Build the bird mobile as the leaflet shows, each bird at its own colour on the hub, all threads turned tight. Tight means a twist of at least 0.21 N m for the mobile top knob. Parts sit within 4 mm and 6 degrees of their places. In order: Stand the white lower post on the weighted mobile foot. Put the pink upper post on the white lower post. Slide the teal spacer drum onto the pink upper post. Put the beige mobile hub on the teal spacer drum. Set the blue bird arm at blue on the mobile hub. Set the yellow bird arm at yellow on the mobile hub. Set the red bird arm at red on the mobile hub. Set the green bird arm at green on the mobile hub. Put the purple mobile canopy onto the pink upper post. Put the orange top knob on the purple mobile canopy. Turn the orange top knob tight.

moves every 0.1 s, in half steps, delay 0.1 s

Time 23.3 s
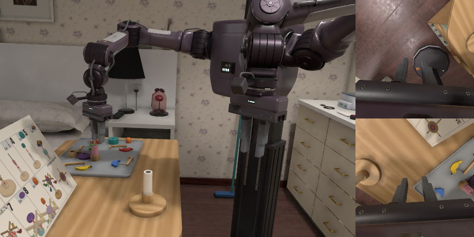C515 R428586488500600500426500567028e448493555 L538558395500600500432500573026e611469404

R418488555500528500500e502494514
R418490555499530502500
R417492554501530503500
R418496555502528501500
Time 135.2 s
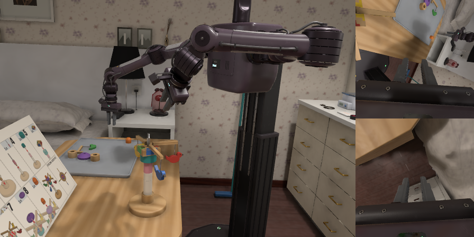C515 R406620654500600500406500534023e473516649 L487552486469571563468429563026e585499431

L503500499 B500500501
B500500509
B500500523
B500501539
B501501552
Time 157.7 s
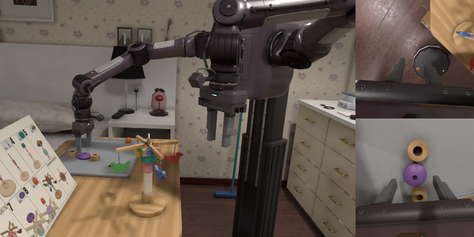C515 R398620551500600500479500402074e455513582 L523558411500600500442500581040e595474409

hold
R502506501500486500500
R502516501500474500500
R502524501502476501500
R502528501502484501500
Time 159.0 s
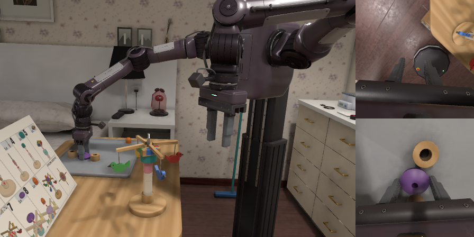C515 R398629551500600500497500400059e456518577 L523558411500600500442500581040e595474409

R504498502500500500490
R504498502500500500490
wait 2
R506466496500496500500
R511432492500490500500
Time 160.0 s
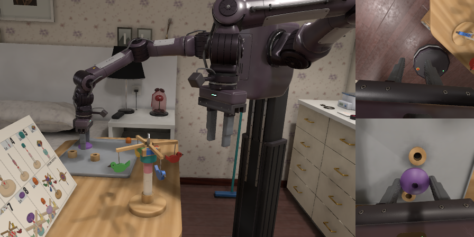C515 R401612546499600500507500400059e455508585 L523558411500600500442500581040e595474409

R550430436501478498500e496464489
R552434432500478500500e497464483
R554438429500478500500
R554442429499478497500
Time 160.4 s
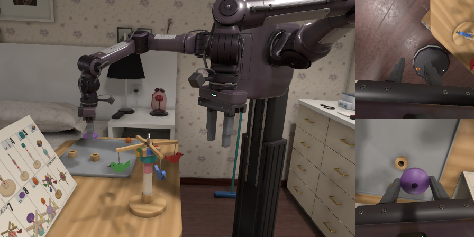C515 R412597532499600500524501403059e455499586 L523558411500600500442500581040e595474409

R557444428499478497500e495466457
R557446426500478500500e497452452
R557448423500478500500e500450446
R557450426500478500500
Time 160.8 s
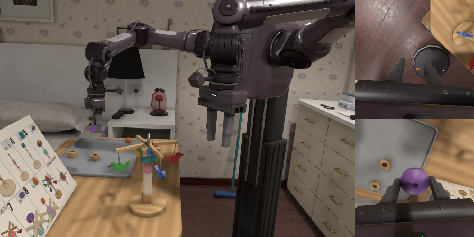C515 R424584516500600500540500408059e455491579 L523558411500600500442500581040e595473409

R558452424500478500500e504466439
R558454424500480500500e508462435
R558456424500480500500e512464432
R559456422500478500500e518458428
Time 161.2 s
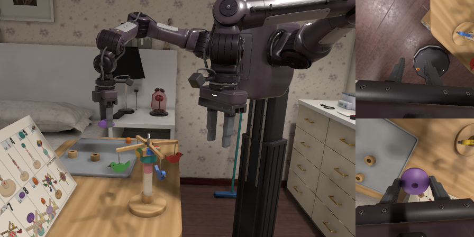C515 R436574499499600500554501416059e456482567 L523558411500600500442500581040e595474409

R558456424500478500500e522464426
R558458424500478500500e524474425
R558460424498478499500e531472426
R557462426498480499500e539466428
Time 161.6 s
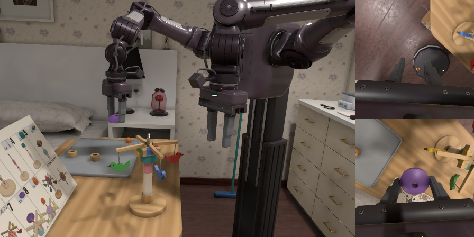C515 R449565482499600501568501426059e461474553 L523558411500600500442500581040e595473409

R550466436498482499500e536476433
R539474448500484500500
R523486471
R507494495
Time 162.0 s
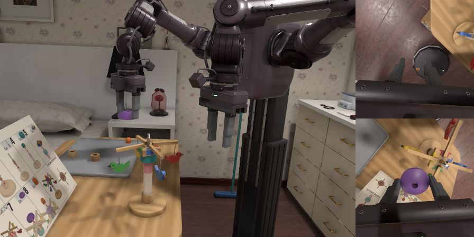C515 R460558467500600501577501437059e468469539 L523558411500600500442500581040e595473409

R500498504498500499500
hold
hold
hold
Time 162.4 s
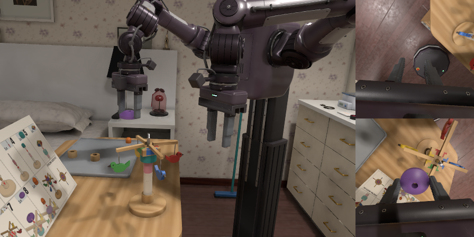C515 R461557466500600500578500438059e469468539 L523558411500600500442500581040e595473409

R501500503
hold
R499500506
hold
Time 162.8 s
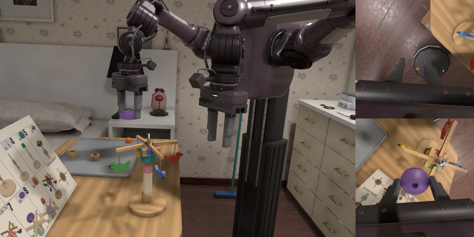C515 R461558466500600500578500438059e469469538 L523558411500600500442500581040e595473409

R500498504
hold
B499503498
B495513492
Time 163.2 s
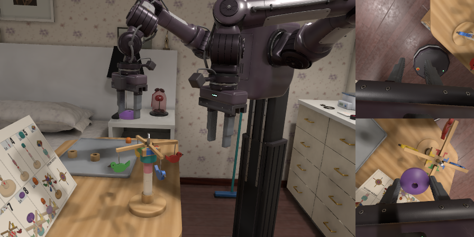C515 R461558466500600500578500438059e469469539 L523558411500600500442500581040e595473409

B489526484
B484538476
B482545472
B481548471
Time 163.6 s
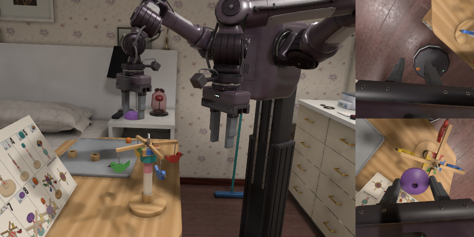C515 R464558466500600500576500435059e478468538 L524558409501600500445500583040e599473402

B482545473
B485537477
B489526483
B495513491
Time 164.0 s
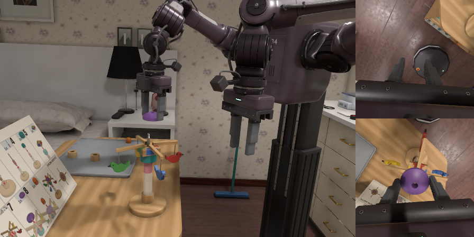C515 R481557462499600501570501428059e496469534 L535558400500600501453499588040e605473389

hold
hold
hold
hold
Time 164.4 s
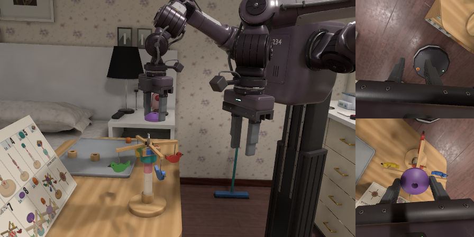C515 R481558463500600500568500427059e499469534 L534558400500600500454500589040e605473387

hold
hold
hold
hold
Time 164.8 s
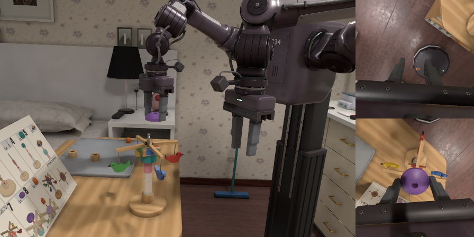C515 R481557462500600500568500427059e499468533 L535558399500600500454500589040e606473387

hold
hold
R504498502 L504498502
hold
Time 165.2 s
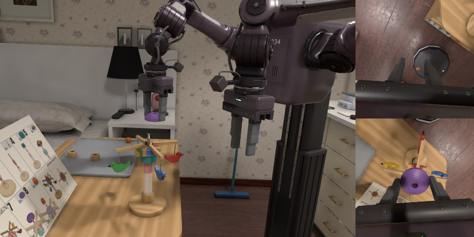C515 R481558463500600500568500427059e499469534 L534558399500600500454500589040e606473387

hold
R499502502
R487518491
R476536481
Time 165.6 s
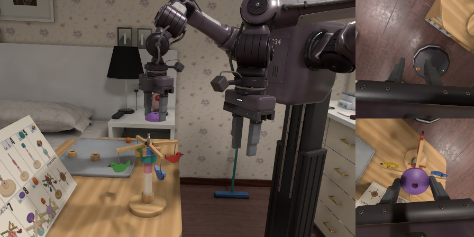C515 R481557462500600500568500427059e499469533 L535558399500600500454500589040e606473387

R480542486
R492536494
R500518500
R502504505
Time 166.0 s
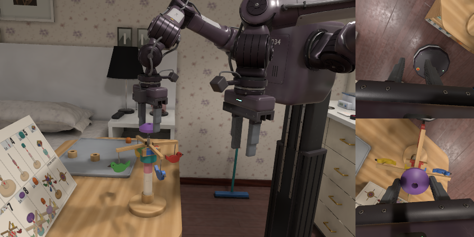C515 R477566458500600500568500427059e499474528 L534558399500600500454500589040e606473387

hold
hold
hold
R501500503498498499500
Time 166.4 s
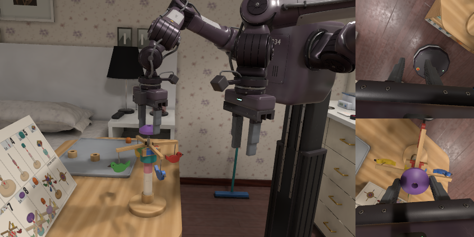C515 R477567459500600500568500427059e499474528 L535558399500600500454500589040e606473387

R501504503
R502506505
R502508505
R501508503
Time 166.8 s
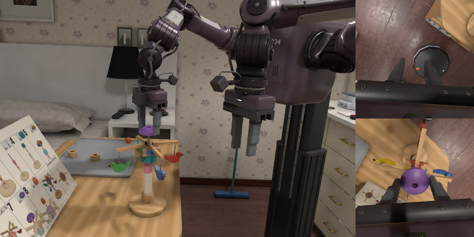C515 R477567459500600499569499428059e498475528 L535558399500600500454500589040e606473387

R501508503
R503510504
R503510504
R501508503
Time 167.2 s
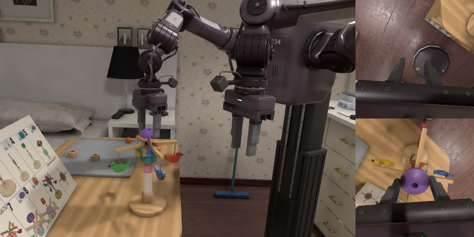C515 R477570459500600499569499428059e498476528 L535558399500600500454500589040e606473387

R501508503
R503508504
R503508504
R501510503
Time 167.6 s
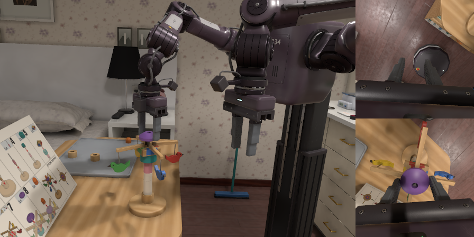C515 R477572459500600500569500428059e497477528 L535558399500600500454500589040e606473387

R501510503
R501508503
R503508504
R503508504
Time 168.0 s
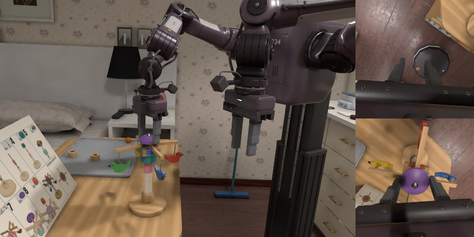C515 R477574458500600500569499428059e497479527 L535558399500600500454500589040e606473387

R500508504
hold
R503504504
hold
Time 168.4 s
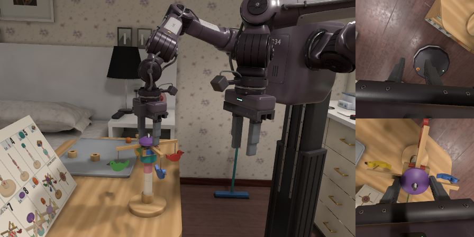C515 R477576459500600499569500428059e497479527 L535558399500600500454500589040e606473387

hold
R501498503
hold
hold
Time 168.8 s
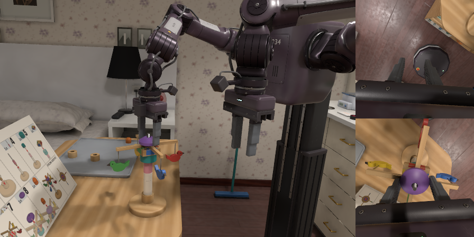C515 R477575458500600499569500428059e497479527 L535558399500600500454500589040e606473387

hold
hold
R501498503
hold
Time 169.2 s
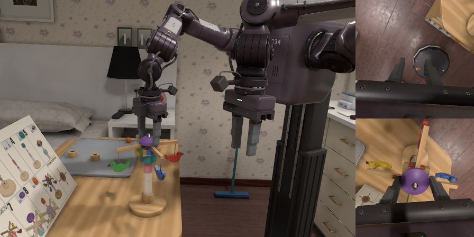C515 R477575458500600499569499428059e497479527 L535558399500600500454500589040e606473387

hold
R503498504500500500514
hold
hold
R501500503
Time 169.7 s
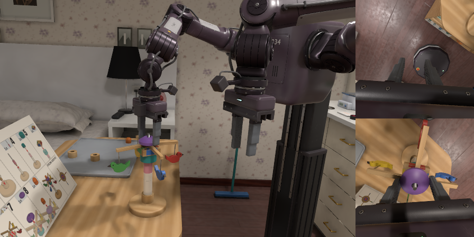C515 R477575458500600500569500428063e497479527 L535558399500600500454500589040e606473387

hold
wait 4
R502498505
hold
R500498504
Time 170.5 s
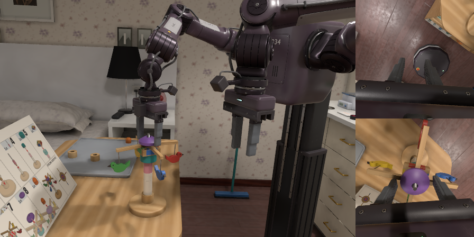C515 R477576459500600500569500428073e497479527 L535558399500600500454500589040e606473387

hold
hold
R501470507500498500471
R500444518500496500500
R492442547500492500500
